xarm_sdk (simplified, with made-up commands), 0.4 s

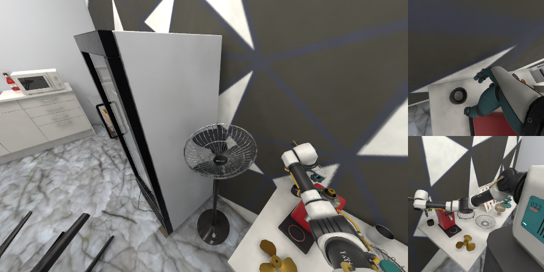R 404 -662 134, 2 3 -100, -22 -97 -3, 74, tips 16 2 124, 23 91 126, 6 91 125, -10 40 66, -21 39 60. Base. Camera 82 -28 726, 80 -20 -57, -24 -97 0
arm.set_servo_cartesian([404.3, -661.7, 133.5, -178.2, -0.5, -12.9])
arm.set_gripper_position(659)
arm.move_thumb(15.5, 1.6, 124.3)
arm.move_index(23.5, 91.0, 125.8)
arm.move_middle(6.4, 91.0, 125.2)
arm.move_ring(-9.9, 39.8, 66.2)
arm.move_little(-21.4, 39.1, 59.7)
base.move(0.0, 0.0, 0.0)

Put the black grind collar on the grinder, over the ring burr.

arm.set_servo_cartesian([408.1, -667.3, 67.0, -179.8, -0.1, -14.5])
arm.move_thumb(15.6, 1.6, 124.3)
arm.move_index(23.4, 91.2, 125.9)
arm.move_middle(6.4, 91.1, 125.2)
arm.move_ring(-9.9, 40.0, 65.9)
arm.move_little(-20.7, 39.1, 59.1)
base.move(0.1, 0.0, 0.0)
